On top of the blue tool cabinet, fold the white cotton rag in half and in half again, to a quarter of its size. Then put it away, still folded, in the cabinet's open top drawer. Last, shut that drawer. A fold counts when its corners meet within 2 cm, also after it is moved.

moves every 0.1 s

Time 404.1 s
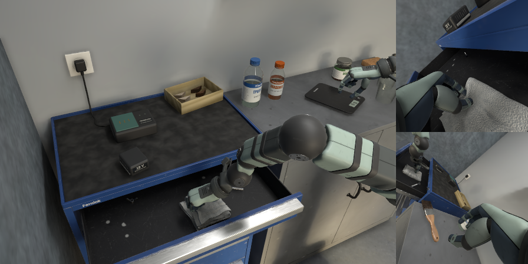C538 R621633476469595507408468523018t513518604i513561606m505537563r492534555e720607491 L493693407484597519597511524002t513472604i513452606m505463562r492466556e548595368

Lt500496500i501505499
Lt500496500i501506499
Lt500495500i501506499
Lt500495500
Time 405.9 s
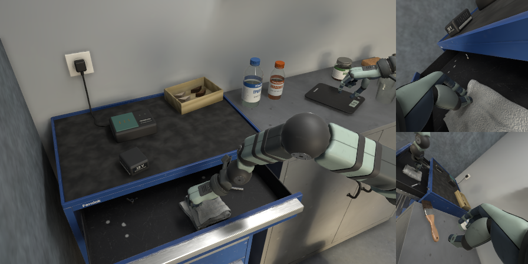C538 R621633476469595507408468523018t513518604i513561606m505537563r492534555e720607491 L492691406484597519596511524000t513469605i514456606m505463554r492465548e549593367

L496499498r500499499
L496499498
L497499498
Lr500499499
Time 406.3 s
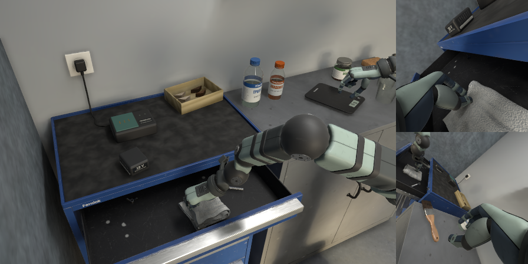C538 R621634476469595507408468523018t513518604i513561606m505537563r492534555e720607491 L490691406484597519596511524000t513469605i514456606m505462553r492464547e549594367

hold
hold
L500494499
L500491499
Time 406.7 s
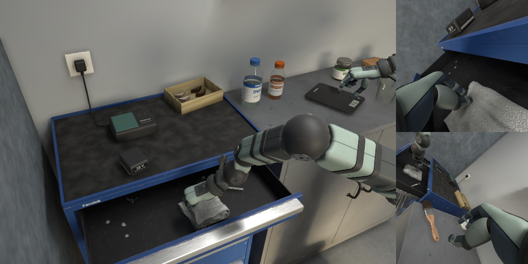C538 R621634476469595507408468523018t513518604i513561606m505537563r492534555e720607491 L490689406484597519596511524000t513469605i514456606m505462553r492464546e549593366

L500491499
L499493499
L498496498
L499500498
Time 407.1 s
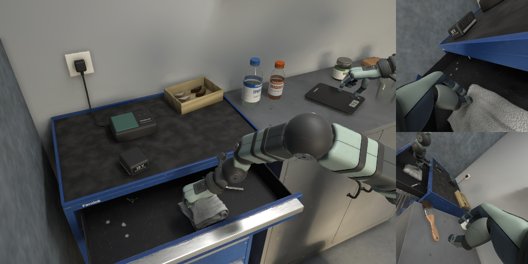C538 R621633476469595507408468523018t513518604i513561606m505537563r492534555e720607491 L489688405484597519596511524000t513469605i514456606m505462553r492464546e549592365

L499503498
L499505499
L499506499
L500506499
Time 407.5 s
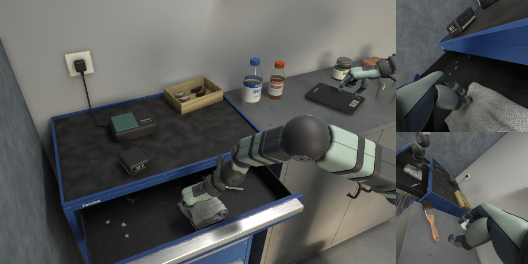C538 R621634476469595507408468523018t513518604i513561606m505537563r492534555e720607491 L488690405484597519596511524000t513469605i514456606m505462553r492464546e549594366

hold
hold
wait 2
L501500500t501480492i504519491
L501502500t500489496i502509496m500500502r500501502
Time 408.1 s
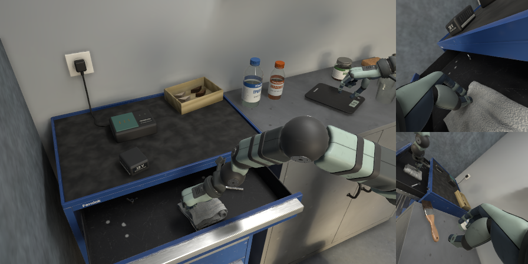C538 R621633476469595507408468523018t513518604i513561606m505537563r492534555e720607491 L488691405484597519596511524000t513469605i514456606m505462553r492464546e548595366

L500502499t499508499i499490500m500500505r500502505
L499501498t499521500i499477500m500501508r500501506
L498500498t499523499i498475499r500500506
L498500499t500516499i499483499r500501504
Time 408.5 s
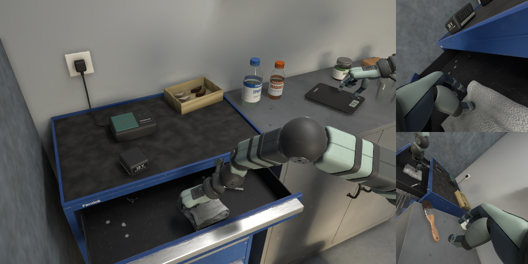C538 R621634476469595507408468523018t513518604i513561606m505537563r492534555e720607491 L487692405484597519596511524016t513481605i513441606m505463559r492465552e548595366

L499499499m500500502r500501503
L499498499t500502500i500499500
L498498499
L498499499
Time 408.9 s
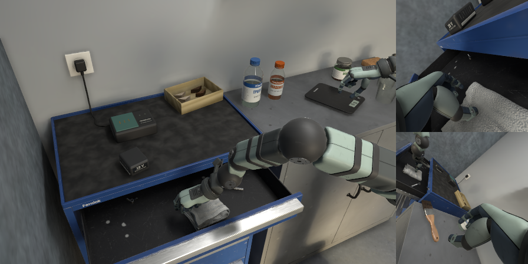C538 R621633476469595507408468523018t513518604i513561606m505537563r492534555e720607491 L486692404484597519596511524032t512491604i512430605m505463562r492466556e548596366

L499499499
L499499499
L498499499
L498499499
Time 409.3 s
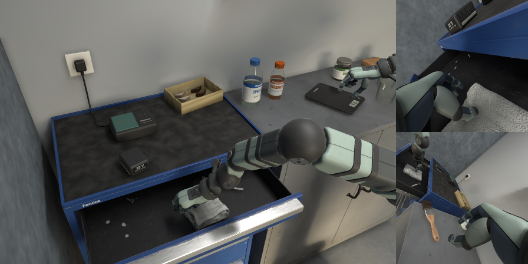C538 R621633476469595507408468523018t513518604i513561606m505537563r492534555e720607491 L485692404484597519596511524032t512491604i512431605m505463562r492466556e547596366

L498499499
L498499498
L498499498
L499498499
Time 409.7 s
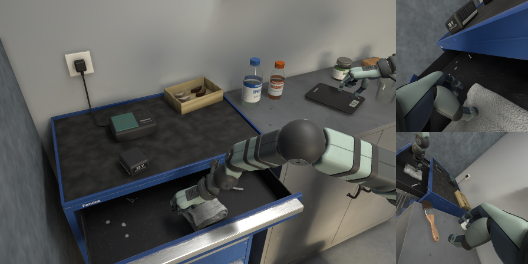C538 R621634476469595507408468523018t513518604i513561606m505537563r492534555e720607491 L483692404484597519596511524032t512491604i512431605m505463562r492466556e547597366

L500492499
L502486498
L505483497
L508483497499498499500e505491494
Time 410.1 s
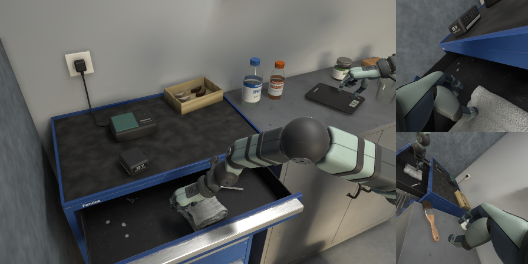C538 R621634476469595507408468523018t513518604i513561606m505537563r492534555e720607491 L484688403484597519596511524032t512491604i512431605m505463562r492466556e549594364

L512484497499496498500e505491497
L517485496499495496500
L521484496499493495500
L525484495499492495500
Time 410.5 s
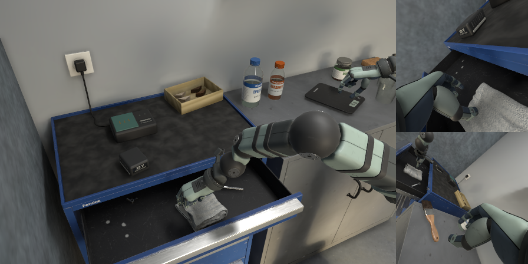C538 R621633476469595507408468523018t513518604i513561606m505537563r492534555e720607491 L490681402488598517595506531032t512491604i512431605m505463562r492466556e552588363

L526485495498491495500
L524486495498492494500
L515491497499495496500
hold
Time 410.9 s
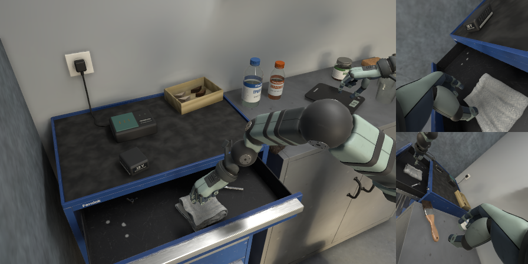C538 R621633476469595507408468523018t513518604i513561606m505537563r492534555e720607491 L499676400494599514591500541032t512491604i512431605m505463562r492466556e555583363

hold
hold
hold
hold
L502498500
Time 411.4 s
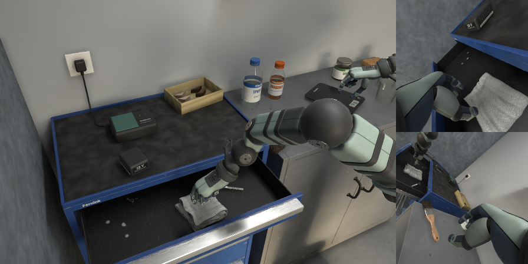C538 R621634476469595507408468523018t513518604i513561606m505537563r492534555e720607491 L499676400494599514591500541032t512491604i512431605m505463562r492466556e555583364

hold
L501499500
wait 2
L506490485503504503500t500497500i500502500e508492477
L512482470505509506500t500494500i500505500e523477464
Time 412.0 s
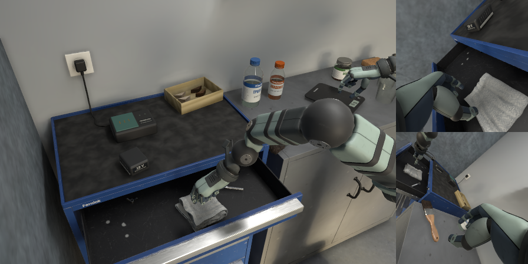C538 R621634477469595507408469523018t513518604i513561606m505537563r492534555e720607491 L500675398493599515592501539031t513491604i512431605m505463562r492466556e556582360

L516481463506511507500i500505500e537462484
L515484464506510507500t500495500i500505500e541459511
L514487467506509506500t500496500i500505500e534469518
L515493467507510506500t500496500i500505500e522483509
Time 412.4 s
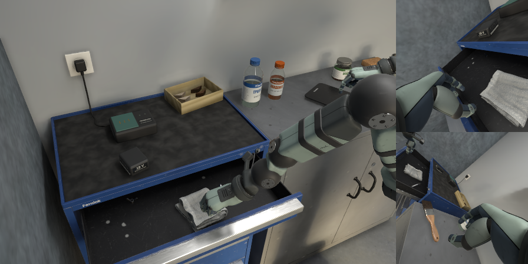C538 R622633476469595508408468523018t513518604i513561606m505537563r492534555e720607491 L505668385486596524596507526023t513485604i512436605m505463562r492466556e572566359

L516497462508511507500t500497500i500505500e509495497
L516501459509512509500t500497500i500505500e494506484
L516504459509512509500t500496500i500505500e481518474
L515509463508512509500i500505500e473528469
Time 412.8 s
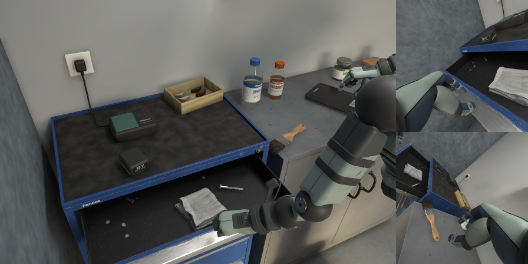C538 R621633476469595507408468523018t513518604i513561606m505537563r492534555e720607491 L512669367481590538598517509015t513481604i513443605m505463562r492466556e571568353

L512515471507511509500t500496500i500505500e470537467
L507520483505509507500t500496500i501505500e472539474
L502522495503506504500t500496500i501505500e476535486
L498518505502503502500t500496500i501505500e481525498
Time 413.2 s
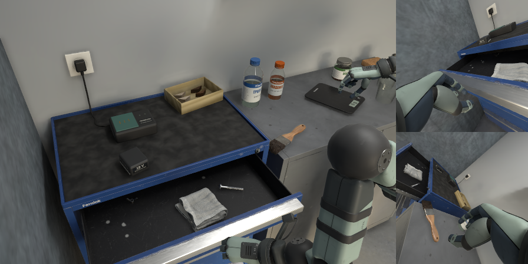C538 R621633476469595507408468523018t513518604i513561606m505537563r492534555e720607491 L515677359478585547597525498008t513476604i513449606m505463562r492466556e560583343

L495511513t500496500i500503500e486515509
L493505519t500496500e490506517
L491501523t500496500e492501523
L489499528t500498500i500502500e493499529
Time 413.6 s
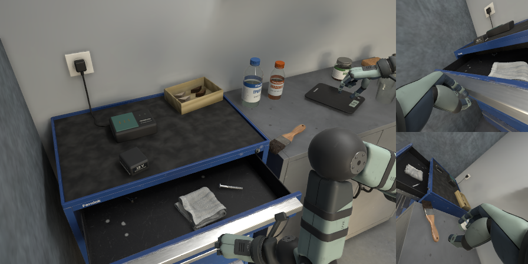C538 R621633476469595507408468523018t513518604i513561606m505537563r492534555e720607491 L512680365478585548596526498000t513471604i514454605m505463562r492466556e555587349

L487499533t500493498i501507498m500500499r500500498e495497529
L487499535t501488496i502511496m500500497
L487499535t499500500i499495501m500500501r500500501
L486498535i499492502r500500501
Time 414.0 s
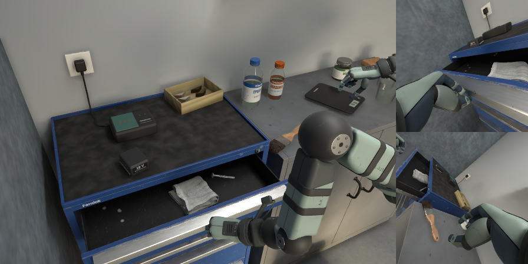C538 R621634476469595507408469523018t513518604i513561606m505537563r492534555e720607491 L506681379478585548596526498000t513468604i514458604m505463561r492466554e554586359

L486498534500500500500t500501501i499491502m500500502r500500501
L485498534i498491503
L485498534i498490503
L485498534i498490503
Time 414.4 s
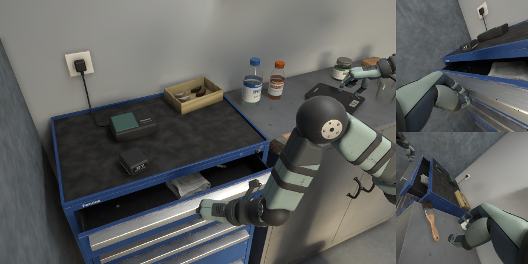C538 R621633476469595507408468523018t513518604i513561606m505537563r492534555e720607491 L500681393478585548597526497000t513469604i514455605m505463563r492466555e554584369

L485498534i499490502
L485498533i499491502
L486498530
L488498525i499492501
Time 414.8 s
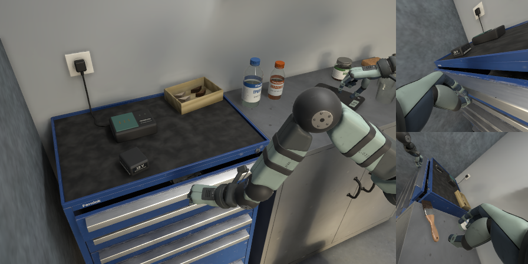C538 R621633476469595507408468523018t513518604i513561606m505537563r492534555e720607491 L494681406478585549596526497000t513469605i513451606m505463563r492466555e555584377

L491498520
L493498517499500500500i499495501
L495498513i500502500
L497497513i500502500
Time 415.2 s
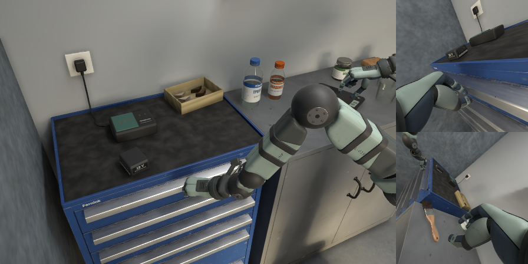C538 R621633476469595507408468523018t513518604i513561606m505537563r492534555e720607491 L490681412478586547597526498000t513469605i513450606m505463563r492466555e556585381

Li500501500
hold
hold
hold
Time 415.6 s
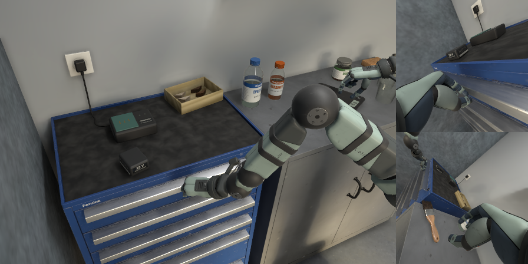C538 R621633475469595507408468523018t513518604i513561606m505537563r492534555e720607491 L489681412478586546597526498000t513469605i513453605m505463563r492466555e556585382

L507493502t500504500i499494501
L512487491t500507500i499489501
L513480480t500510500i499485500
L513475472501500500500t500511500i500487499
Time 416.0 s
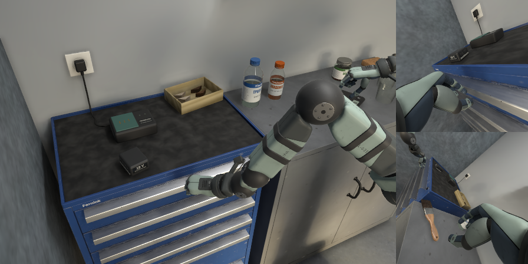C538 R621634477469595507408469523018t513518604i513561606m505537563r492534555e720607491 L493676410478585548596526497009t513475605i513443606m505463563r492466555e558581379

L512471470t500512500i500491499
L511471474t500512500i500492500
L507481485t500512500i500491500
L503493497t500511500i500490500
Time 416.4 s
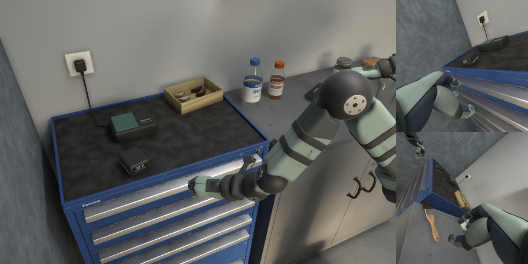C538 R621633475469595507408468522018t513518604i513561606m505537563r492534555e720606491 L497665399478585548596526497029t513489605i513431605m505463563r492466555e564573372

L501499503t500508500
hold
L501499499
hold
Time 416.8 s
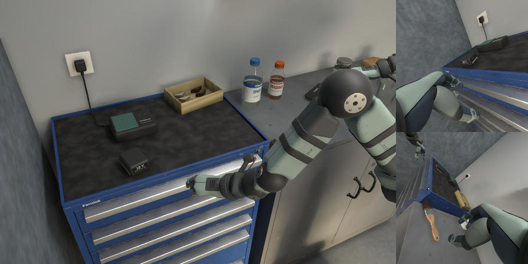C538 R621634476469595507408469523018t513518604i513561606m505537563r492534555e720607491 L497665399478585548597526497041t513497605i513425605m505463563r492466555e565572372

hold
hold
hold
hold
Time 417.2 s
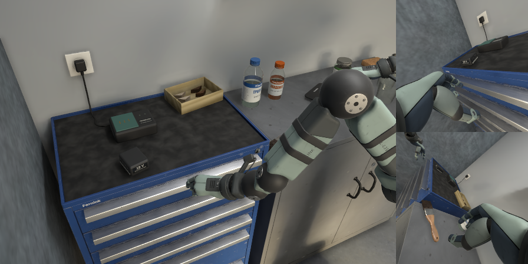C538 R621633476469595507408468523018t513518604i513561606m505537563r492534555e720607491 L497665399478585548597526497041t513497605i513424605m505463563r492466555e565572372

hold
hold
hold
hold
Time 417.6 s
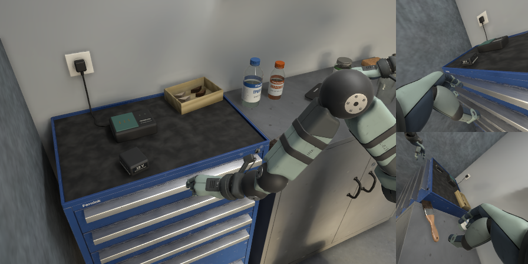C538 R621633476469595507408468523018t513518604i513561606m505537563r492534555e720607491 L497665399478585548597526497041t513497605i513424605m505463563r492466555e565572372

hold
hold
hold
hold
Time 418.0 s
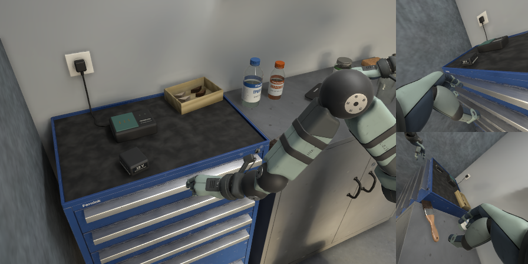C538 R621633476469595507408468523018t513518604i513561606m505537563r492534555e720607491 L497665399478585548597526497041t513497605i513424605m505463563r492466555e565573372

done
